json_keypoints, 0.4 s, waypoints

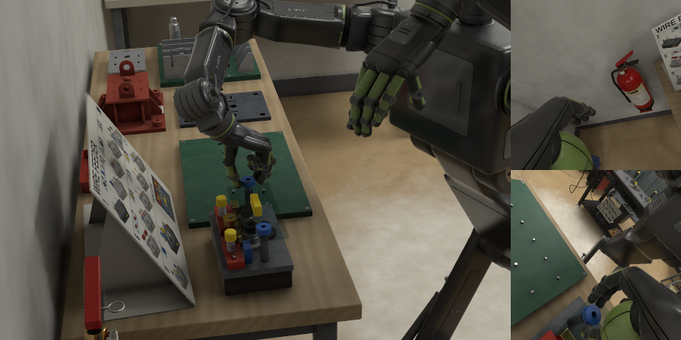R 409 -185 995, 2 3 -100, -100 1 -2, 30, tips 15 25 124, 24 69 125, 7 70 126, -10 41 62, -21 39 57. L 403 211 1279, 0 0 -100, -100 0 0, 96, tips 15 12 123, 21 -106 124, 4 -106 125, -13 -107 122, -28 -104 102. Base. Camera 1109 1028 1766, -45 -76 -47, -85 53 -4
{"right": {"points": [407.4, -188.3, 1115.1, 434.3, -185.1, 995.5, 384.2, -184.5, 994.8], "thumb": [15.0, 24.5, 124.3], "index": [23.6, 69.3, 125.4], "middle": [6.7, 70.0, 125.6], "ring": [-10.0, 40.9, 61.6], "little": [-21.2, 39.3, 57.0]}, "left": {"points": [403.2, 211.3, 1398.6, 344.9, 211.1, 1278.7, 460.9, 211.3, 1278.4], "thumb": [15.0, 12.0, 123.1], "index": [21.1, -105.6, 124.2], "middle": [4.0, -106.2, 125.3], "ring": [-12.5, -106.9, 121.5], "little": [-28.1, -104.4, 102.2]}, "base": [0.0, 0.0, 0.000]}

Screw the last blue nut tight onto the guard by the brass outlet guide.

{"right": {"points": [410.2, -186.2, 1114.9, 426.0, -164.1, 995.3, 395.1, -204.2, 994.5], "thumb": [15.3, 24.3, 124.3], "index": [23.2, 69.2, 125.3], "middle": [6.7, 69.6, 125.6], "ring": [-10.0, 41.0, 64.0], "little": [-21.3, 39.4, 58.9]}, "left": {"points": [403.3, 211.8, 1398.3, 345.0, 211.5, 1278.5, 461.0, 211.7, 1278.1]}}
